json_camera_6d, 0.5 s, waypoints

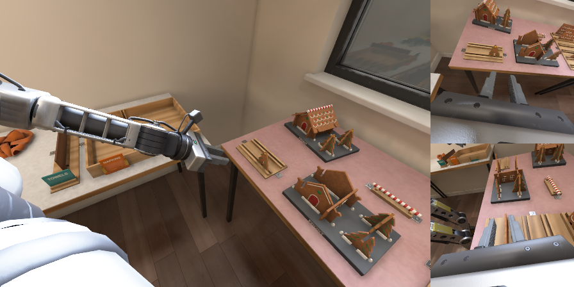R 542 326 284, -52 -10 85, 79 -43 44, 28. L 18 38 523, 76 22 61, 36 63 -69, 28. Base. Camera 564, 0 -74 -68
{"right": {"position": [0.542, 0.326, 0.284], "rotation": [-0.323, -0.897, -0.302, 0.790, -0.431, 0.436], "gripper": 0.028}, "left": {"position": [0.018, 0.038, 0.523], "rotation": [0.536, -0.744, -0.400, 0.361, 0.630, -0.688], "gripper": 0.028}, "base": [0.000, 0.000, 0.000]}

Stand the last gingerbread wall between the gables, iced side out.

{"right": {"position": [0.590, 0.415, 0.248], "rotation": [-0.331, -0.934, -0.137, 0.856, -0.358, 0.372], "gripper": 0.028}, "left": {"position": [0.018, 0.038, 0.523], "rotation": [0.537, -0.744, -0.398, 0.363, 0.629, -0.687], "gripper": 0.028}, "base": [0.000, 0.000, 0.000]}
